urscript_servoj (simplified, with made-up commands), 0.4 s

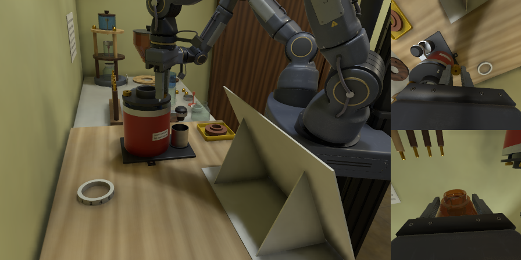R joints 18 45 -11 100 -67 -69 20, 620 -246 262, 82 57 0, -57 82 0, 79. L joints -26 40 -15 86 -12 61 6, 513 112 235, 0 0 -100, 24 97 0, 23. Torso joints 535. Base. Camera 406 836 470, 1 -91 -42, -100 -5 7
right: servoj([0.3174, 0.7782, -0.1935, 1.7491, -1.1681, -1.2057, 0.3443])
right: rq_move(72)
left: servoj([-0.4485, 0.6914, -0.2646, 1.5020, -0.2034, 1.0573, 0.1014])
left: rq_move(201)
set_torso([0.535])
set_base([0.000, 0.000, 0.0000])

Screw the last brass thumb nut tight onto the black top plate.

right: servoj([0.3174, 0.7776, -0.1934, 1.7499, -1.1679, -1.2067, 0.3438])
right: rq_move(75)
left: servoj([-0.4903, 0.7990, -0.2128, 1.3802, -0.2010, 1.0970, 0.0820])
left: rq_move(211)
set_base([0.000, 0.000, -0.0003])
